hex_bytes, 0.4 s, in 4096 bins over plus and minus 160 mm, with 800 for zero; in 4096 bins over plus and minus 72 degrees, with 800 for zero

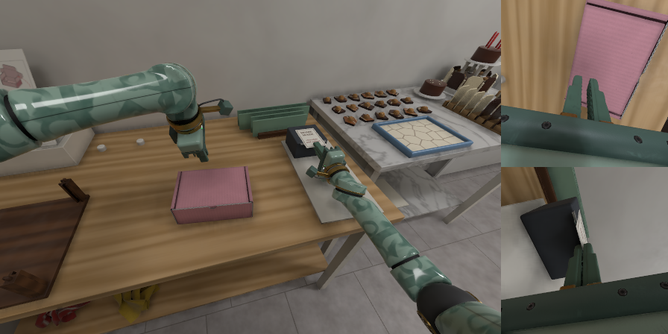R 233 433 558, -19 0 98, 0 -100 0, 0. L -123 341 402, 6 96 27, 13 26 -96, 9. Base. Head -8 44. Camera 1319, 0 69 72, 100 0 0

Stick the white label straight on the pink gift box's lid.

939B7E653800800800FFD8058047FC800800800E98800800800800800
